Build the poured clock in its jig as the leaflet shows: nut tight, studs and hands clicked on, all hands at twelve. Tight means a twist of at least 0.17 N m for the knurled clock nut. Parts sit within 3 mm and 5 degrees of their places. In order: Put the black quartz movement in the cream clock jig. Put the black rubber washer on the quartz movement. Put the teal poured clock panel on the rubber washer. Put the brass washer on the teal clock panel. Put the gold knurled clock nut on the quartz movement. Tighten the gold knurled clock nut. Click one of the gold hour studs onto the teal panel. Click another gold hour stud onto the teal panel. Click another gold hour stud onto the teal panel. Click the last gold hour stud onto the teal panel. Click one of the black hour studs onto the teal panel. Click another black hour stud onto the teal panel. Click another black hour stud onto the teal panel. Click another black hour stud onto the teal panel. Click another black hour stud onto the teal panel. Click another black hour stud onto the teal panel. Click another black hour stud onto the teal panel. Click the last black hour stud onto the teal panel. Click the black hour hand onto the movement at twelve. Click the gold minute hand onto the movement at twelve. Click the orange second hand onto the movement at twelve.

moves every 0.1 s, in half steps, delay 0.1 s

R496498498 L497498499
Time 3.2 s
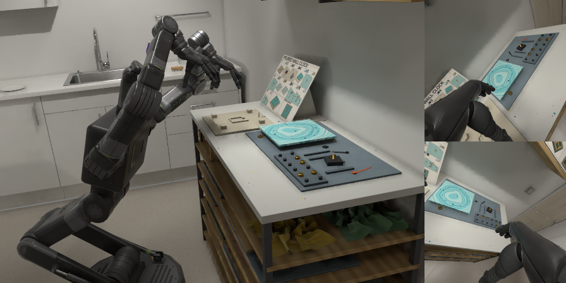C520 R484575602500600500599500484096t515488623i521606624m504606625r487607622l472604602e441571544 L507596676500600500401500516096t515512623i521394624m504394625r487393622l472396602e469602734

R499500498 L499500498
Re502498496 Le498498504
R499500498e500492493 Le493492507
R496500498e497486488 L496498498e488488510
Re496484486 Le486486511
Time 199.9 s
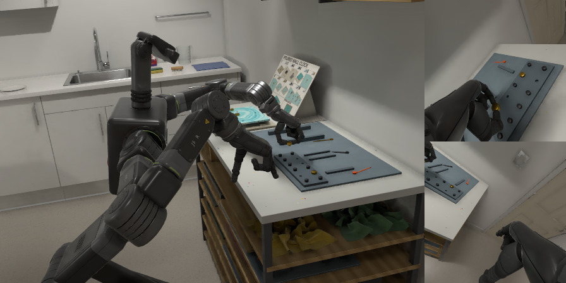C520 R520610483500600501600500509065t515491624i515599626m507544574r490540566l479539560e455598424 L561636599501600500401501514006t517468606i518439608m506455563r490457556l478458551e498598669

L483498609500486500500
L484498611500486500500
L484498611500486500500
L485498610500486500500
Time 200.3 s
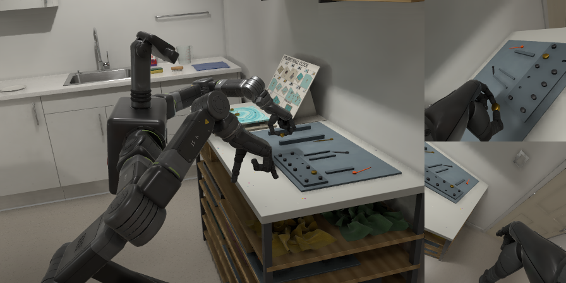C520 R520610483500600501600500509065t515491624i515599626m507544574r490540566l479539560e455598424 L558636622500600500400500503006t517468606i518439608m506455563r490457556l478458551e484599682

L484498611501486502500
L484498608501486502500e436496534
L484498608500486500500e434496531
L484498608500486500500e438500526
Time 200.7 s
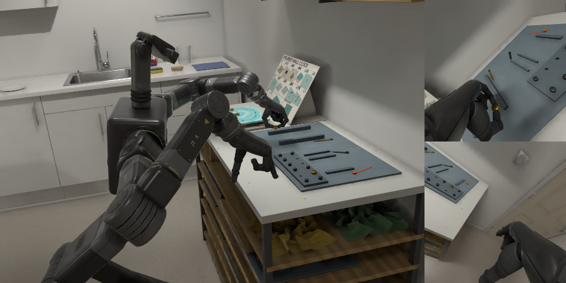C520 R520610483500600501600500509065t515491624i515599626m507544574r490540566l479539560e455598424 L555636645500600500400500493006t517468606i518439608m506455563r490457556l478458551e470600691

L485498610500484500500e442500521
L485500610500484500500
L485498610502486499500
L485500610502486499500
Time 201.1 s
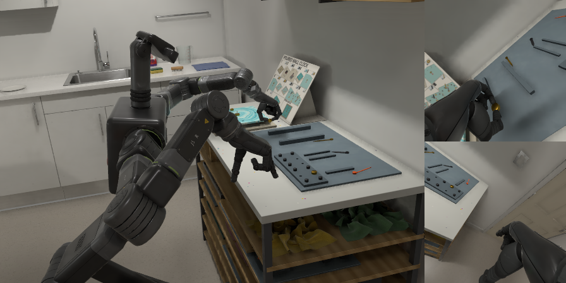C520 R520610483500600501600500509065t515491624i515599626m507544574r490540566l479539560e455598424 L552636668500600500402500482006t517468606i518439608m506455563r490457556l478458551e457600695

L485498610500486500500
L484498608500486500500
L484498608502486499500
L484498608503486501500
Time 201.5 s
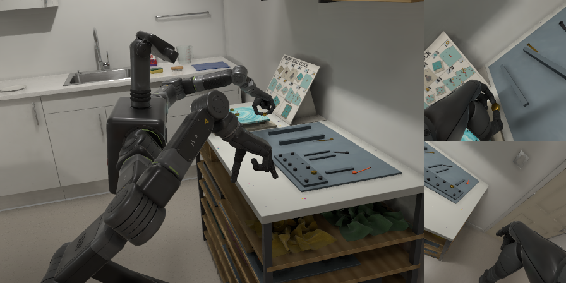C520 R520610483500600501600500509065t515491624i515599626m507544574r490540566l479539560e455598424 L548636694500600500404500471006t517468606i518439608m506455563r490457556l478458551e448600697

L485498610500486500500
L486498607500486500500i502509495
L484500608502484499500
L485500605502486499500
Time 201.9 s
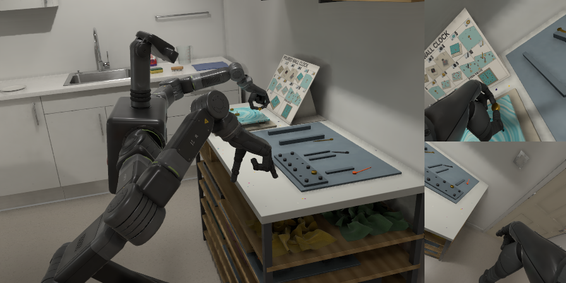C520 R520610483500600501600500509065t515491624i515599626m507544574r490540566l479539560e454598424 L545636715500600500407500462006t517468606i518439608m506455563r490457556l478458551e446601698

L487510601500486500500
L488520589501488502500e515496497
L493530562503492501500
L496528534502494499500
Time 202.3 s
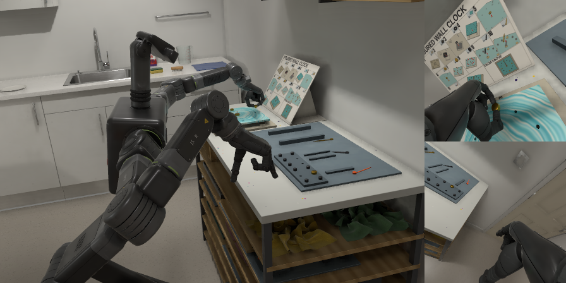C520 R520610484500600501600500509065t515491624i515599626m507544574r490540566l479539560e455598424 L543639735500600500411500454006t517468606i518439608m506455563r490457556l478458551e448601697

L498518511
hold
L501498497
hold
hold
